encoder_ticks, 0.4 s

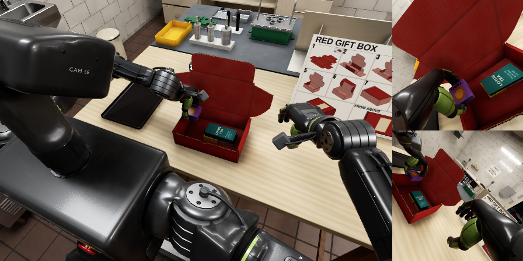R joints 65 107 -55 132 102 -41 -1, 371 -326 1062, 23 11 -97, 85 47 26, 61, tips 15 9 124, 21 85 125, 4 85 125, -13 85 121, -28 87 109. L joints 87 18 -87 117 52 -99 96, 428 -6 967, -1 1 -100, -100 -3 1, 51, tips 15 -17 124, 23 -84 125, 7 -82 125, -10 -42 56, -22 -42 51. Torso joints 405. Base. Camera -70 -291 1549, 56 30 -77, 42 -91 -5
2788,3263,1419,3555,3209,1580,2039,61,15,9,124,21,85,125,4,85,125,-13,85,121,-28,87,109,3041,2253,1056,3379,2641,920,3146,51,15,-17,124,23,-84,125,7,-82,125,-10,-42,56,-22,-42,51,405,0,0,2048

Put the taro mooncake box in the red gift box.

2790,3262,1425,3555,3211,1574,2042,60,15,9,124,21,85,125,4,85,126,-13,85,121,-28,87,109,3027,2220,1039,3346,2615,937,3151,36,17,-34,121,23,-79,125,6,-70,123,-11,-42,56,-21,-41,51,404,0,0,2048
